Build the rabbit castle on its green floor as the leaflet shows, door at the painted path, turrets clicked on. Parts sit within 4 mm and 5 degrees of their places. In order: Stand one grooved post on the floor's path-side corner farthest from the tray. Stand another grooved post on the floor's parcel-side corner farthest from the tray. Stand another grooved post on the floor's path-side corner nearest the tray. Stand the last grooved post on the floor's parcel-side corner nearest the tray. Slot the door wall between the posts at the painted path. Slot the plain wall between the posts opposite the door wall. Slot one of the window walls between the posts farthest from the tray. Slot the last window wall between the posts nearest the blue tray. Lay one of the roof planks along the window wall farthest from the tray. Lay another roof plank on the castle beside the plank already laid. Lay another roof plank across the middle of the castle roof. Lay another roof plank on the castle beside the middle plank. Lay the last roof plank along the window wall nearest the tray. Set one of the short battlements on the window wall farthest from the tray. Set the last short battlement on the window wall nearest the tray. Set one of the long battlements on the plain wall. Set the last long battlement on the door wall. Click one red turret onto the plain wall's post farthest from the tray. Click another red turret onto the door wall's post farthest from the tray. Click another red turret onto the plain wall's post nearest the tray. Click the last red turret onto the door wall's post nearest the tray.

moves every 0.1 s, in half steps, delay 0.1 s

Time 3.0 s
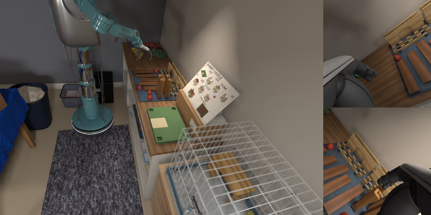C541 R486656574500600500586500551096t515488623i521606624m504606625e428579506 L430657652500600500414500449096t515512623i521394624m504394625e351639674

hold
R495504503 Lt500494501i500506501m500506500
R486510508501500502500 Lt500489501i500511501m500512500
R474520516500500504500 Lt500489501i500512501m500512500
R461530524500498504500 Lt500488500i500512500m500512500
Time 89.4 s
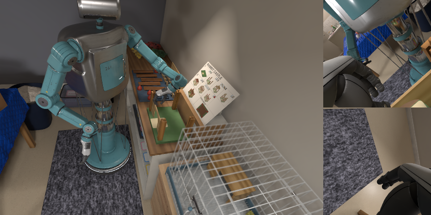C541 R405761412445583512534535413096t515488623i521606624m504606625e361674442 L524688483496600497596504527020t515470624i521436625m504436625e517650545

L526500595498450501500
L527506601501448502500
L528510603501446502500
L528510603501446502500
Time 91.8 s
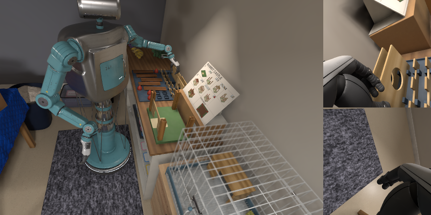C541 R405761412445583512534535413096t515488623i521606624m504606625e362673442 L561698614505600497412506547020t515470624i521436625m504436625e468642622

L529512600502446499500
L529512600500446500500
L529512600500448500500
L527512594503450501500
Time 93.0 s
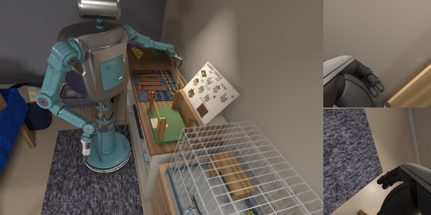C541 R405761412445583512534535413096t515488623i521606624m504606625e362673442 L572703654506600501403506475020t515470624i521436625m504436625e483640618

L500502500
L500506500
L500512500
L500522500
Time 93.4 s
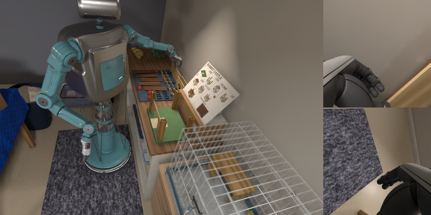C541 R405761412445583512534535413096t515488623i521606624m504606625e362673442 L572704654507600502403507475020t515470624i521436625m504436625e483640618

L502534499
L502536499
L502528499
L500516500
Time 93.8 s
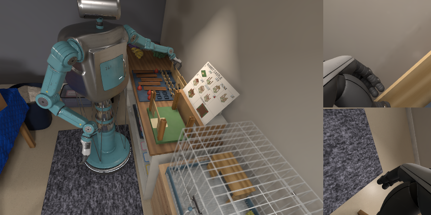C541 R405761412445583512534535413096t515488623i521606624m504606625e362673442 L572710654507600502403507475020t515470624i521436625m504436625e486643615

hold
L500502500
hold
hold
Lt500495500i500504500m500505500
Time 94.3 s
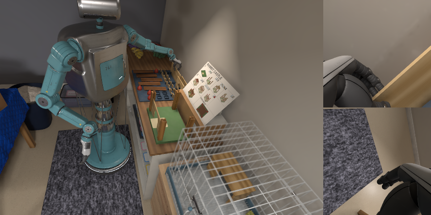C541 R405761412445583512534535413096t515488623i521606624m504606625e362673442 L572712654507600502403507475020t515470624i521436625m504436625e487644614

hold
Li500505500m500505500
Lt500496500i500505500m500505500
Lt500496500i500505500m500505500
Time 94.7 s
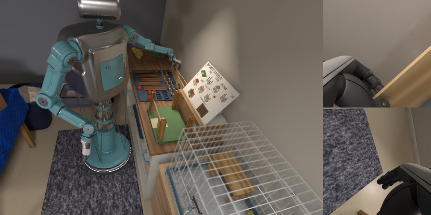C541 R405761412445583512534535413096t515488623i521606624m504606625e362673442 L572712654507600502403507475010t515466624i521440625m504441625e487644614

Li500505500m500505500
Lt500496500i500505500m500505500
Lt500501500i500505500m500501500
Lt500496499i500502499m500502499
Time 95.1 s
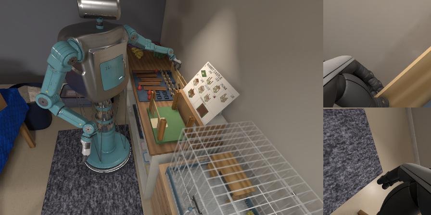C541 R405761412445583512534535413096t515488623i521606624m504606625e362673442 L572712654507600502403507475003t515464625i521445626m504445626e487644614

Lt501488496i499506497m500503498
Lt502480493i499509495m500506497
Lt502480492i499511495
Li499512495m501507496
hold
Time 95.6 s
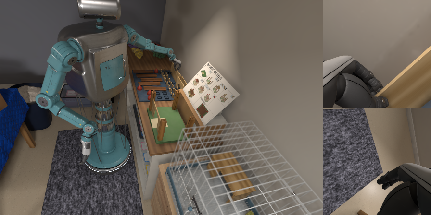C541 R405761412445583512534535413096t515488623i521606624m504606625e362673442 L572712654507600502403507475001t515461624i521446625m504446625e487644614

hold
Lt503482493
hold
hold
Lm500507497
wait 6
Le499512494
Le501522486
Le505524481
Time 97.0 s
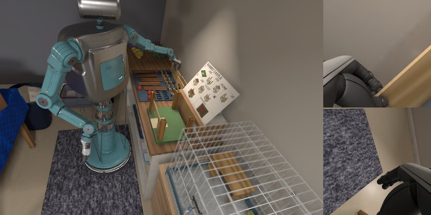C541 R405761412445583512534535413096t515488623i521606624m504606625e362673442 L572712654507600502403507475001t516462624i520446625m505446625e487645614

Le508522479
Le510520478
hold
hold
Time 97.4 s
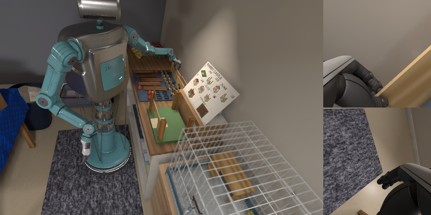C541 R405761412445583512534535413096t515488623i521606624m504606625e361673442 L572712654507600501403507475001t516462624i520446625m505446625e489650609

hold
Le505506492
Le508510486
L500500500e510512482
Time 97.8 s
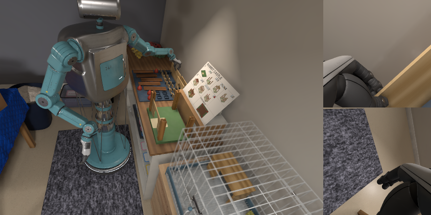C541 R405761412445583512534535413096t515488623i521606624m504606625e361673442 L572712654507600502403507475001t516462624i520446625m505446625e489650608

Le511510484
hold
hold
hold
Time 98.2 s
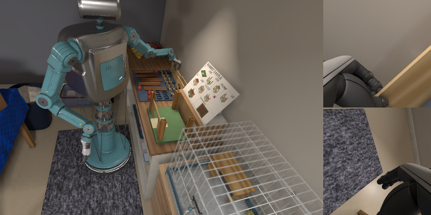C541 R405761412445583512534535413096t515488623i521606624m504606625e361674442 L572712654507600502403507475001t516462624i520446625m505446625e491652605

L500488500
L500474500
L500454500
L500436500
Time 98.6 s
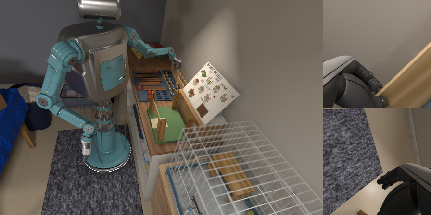C541 R405761412445583512534535413096t515488623i521606624m504606625e361674442 L572708654507600502403507475001t516462624i520446625m505446625e490653606

L500420500
L500412500
L500408500
L499406498
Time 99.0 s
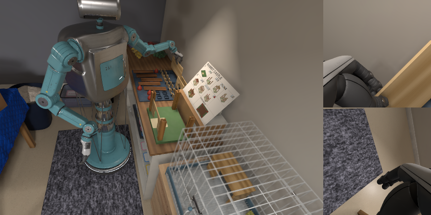C541 R405761412445583512534535413096t515488623i521606624m504606625e361674442 L572691654507600502403507475001t516462624i520446625m505446625e487652609

L499400494
L498392489
L496390482
L493392474
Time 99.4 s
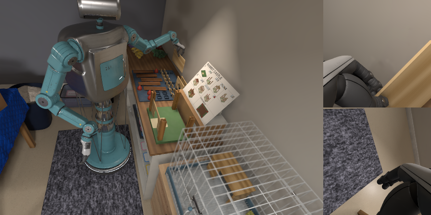C541 R405761412445583512534535413096t515488623i521606624m504606625e361674442 L572669653507600502403507475001t516462624i520446625m505446625e487647612

L489410452
L486434431
L481464408
L478484392
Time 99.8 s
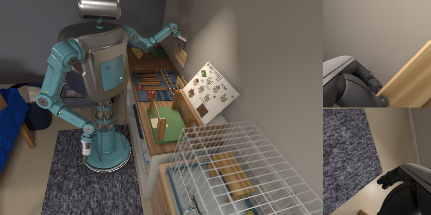C541 R405761412445583512534535413096t515488623i521606624m504606625e361674442 L569652641507600502403507475001t516462624i520446625m505446625e487644614

L476498381
L477500375
L479502374
L481502373
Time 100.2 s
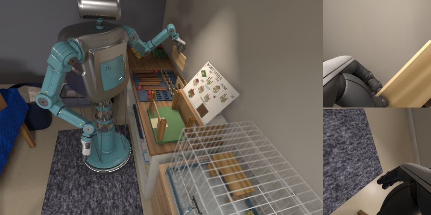C541 R405761412445583512534535413096t515488623i521606624m504606625e361674442 L564650615507600503404508475001t516462624i520446625m505446625e484652610

L483500374
L488500374
L492500373497500499500e523478507
L494498372e528440534
